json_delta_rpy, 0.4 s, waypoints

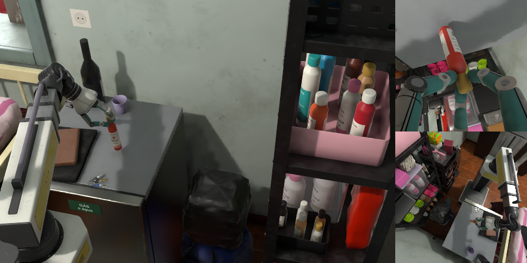R 614 24 163, 16 -60 -79, 72 -47 51, 17, tips 0 -16 146, 16 9 147, -14 7 145. Camera -590 -638 1350, 70 20 -68, 25 -97 -3

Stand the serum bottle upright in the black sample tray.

{"arm": {"position": {"x": 0.1, "y": 0.4, "z": 50.1}, "rotation": {"roll": -0.6, "pitch": -0.3, "yaw": 0.0}, "grip": 0.02, "thumb": {"thumb_x": 0.0, "thumb_y": 6.1, "thumb_z": -2.9}, "index": {"index_x": -10.4, "index_y": -6.8, "index_z": -5.4}, "middle": {"middle_x": 7.3, "middle_y": -2.3, "middle_z": -2.7}}}
